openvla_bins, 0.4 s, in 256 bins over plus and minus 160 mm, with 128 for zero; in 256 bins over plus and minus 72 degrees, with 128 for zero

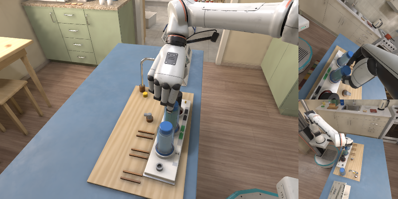R 81 14 623, 2 75 67, -34 63 -70, 22, tips 22 35 177, 21 95 178, 9 61 105, -14 57 94, -30 56 85. Base. Camera 606, -2 -75 -66

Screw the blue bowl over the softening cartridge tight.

128 128 128 128 137 136 10 128 137 126 129 120 125 128 128 122 128 128 123 129 128 123 128 128 128
